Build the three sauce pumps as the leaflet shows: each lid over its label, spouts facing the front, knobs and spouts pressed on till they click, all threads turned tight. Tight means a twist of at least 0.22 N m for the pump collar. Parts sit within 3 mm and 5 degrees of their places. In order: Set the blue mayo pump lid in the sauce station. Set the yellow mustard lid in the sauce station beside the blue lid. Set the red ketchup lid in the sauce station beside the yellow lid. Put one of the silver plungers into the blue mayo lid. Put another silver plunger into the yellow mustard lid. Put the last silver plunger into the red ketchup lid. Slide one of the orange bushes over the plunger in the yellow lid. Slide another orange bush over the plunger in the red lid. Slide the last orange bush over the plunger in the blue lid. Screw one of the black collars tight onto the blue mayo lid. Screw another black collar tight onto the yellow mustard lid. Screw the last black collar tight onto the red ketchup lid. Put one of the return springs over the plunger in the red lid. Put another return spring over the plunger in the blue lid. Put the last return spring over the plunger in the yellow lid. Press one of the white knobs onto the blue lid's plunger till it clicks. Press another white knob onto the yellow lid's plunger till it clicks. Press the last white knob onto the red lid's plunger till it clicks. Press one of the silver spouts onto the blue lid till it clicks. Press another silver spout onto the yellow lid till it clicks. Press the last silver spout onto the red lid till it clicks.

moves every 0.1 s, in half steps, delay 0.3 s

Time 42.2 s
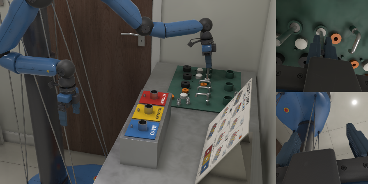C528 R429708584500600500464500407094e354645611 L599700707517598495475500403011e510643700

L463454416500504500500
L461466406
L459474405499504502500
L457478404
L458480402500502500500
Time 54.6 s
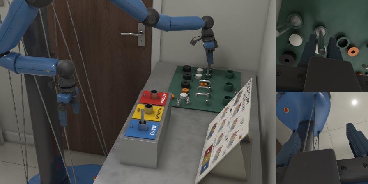C528 R429708584500600500464500407094e354645611 L604704726517598500501499400019e517634708

hold
hold
L500472500
L499442497
L491430482501502498500
L479432461501506498500
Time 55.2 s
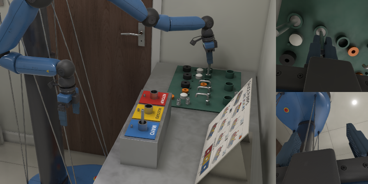C528 R429708584500600500464500407094e354645611 L604703726517599500501499400011e517634708

L465446434501508498500
L457464413499510497500
L453480404500512496500
L453486404500512496500
L451488403499512497500
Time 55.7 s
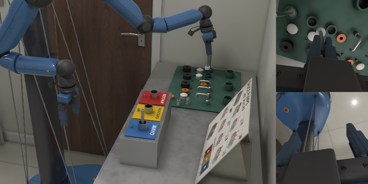C528 R429708584500600500464500407094e354645611 L598686715520598500496500400011e510641703

L452490401497514496500
L452490401498514495500
L452488401500512496500
L451486403499512497500
L451484403497514496500
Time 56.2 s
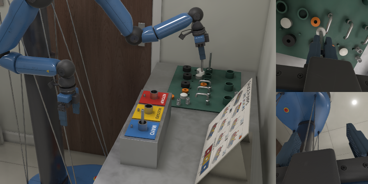C528 R429708584500600500464500407094e354645611 L586683692523597497486500401011e497653692

L451484403497514496500
L453484404498512495500
L453482404498512495500
L451482403497514496500
L451482403497514496500
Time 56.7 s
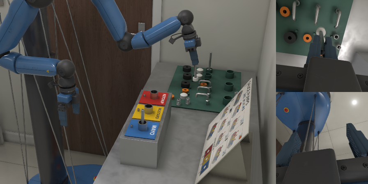C528 R429708584500600500464500407094e354645611 L573679665527596493474500403011e487658684

L453482404497512496500
L453482404497512496500
L453482404497514496500
L452482406498514495500
L452482406497512496500
